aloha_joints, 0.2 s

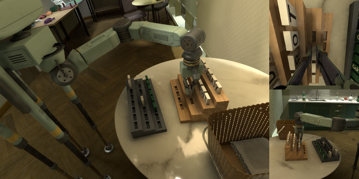R joints -37 99 91 87 82 89 45, 793 -67 842, 0 0 -100, -100 8 0, 12. Torso joints 618. Base. Camera 596 -577 1346, -9 75 -65, 98 -6 -19
[-0.642, 1.719, 1.596, 1.512, 1.423, 1.552, 0.781, 0.10, 0.618, 0.000, 0.000, 0.000]

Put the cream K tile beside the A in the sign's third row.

[-0.642, 1.720, 1.597, 1.512, 1.423, 1.552, 0.781, 0.22, 0.618, 0.000, 0.000, 0.000]
